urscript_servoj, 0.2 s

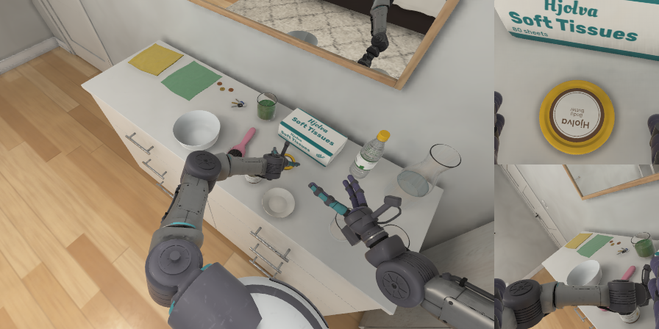R joints 146 29 50 135 -28 33 93, 297 55 388, 45 89 -7, 79 -43 -43, 83, tips 0 -50 96, 8 49 97, -8 49 97. L joints 72 41 80 73 29 39 -17, 510 247 58, 74 11 -67, 8 -99 -8, 83, tips 0 50 96, 8 -49 97, -8 -49 97. Torso joints 357. Camera 35 43 782, 43 34 -84, 62 -78 0
servoj([2.5421, 0.4982, 0.8704, 2.3511, -0.4832, 0.5693, 1.6212]) # right
rq_move(0) # right
set_thumb([0.000, -0.050, 0.096]) # right
set_index([0.008, 0.049, 0.097]) # right
set_middle([-0.008, 0.049, 0.097]) # right
servoj([1.2486, 0.7080, 1.3889, 1.2656, 0.4975, 0.6845, -0.2929]) # left
rq_move(0) # left
set_thumb([0.000, 0.050, 0.096]) # left
set_index([0.008, -0.049, 0.097]) # left
set_middle([-0.008, -0.049, 0.097]) # left
set_torso([0.357])

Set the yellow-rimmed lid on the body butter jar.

servoj([1.2168, 0.6342, 1.3787, 1.1117, 0.5099, 0.6018, -0.3069]) # left
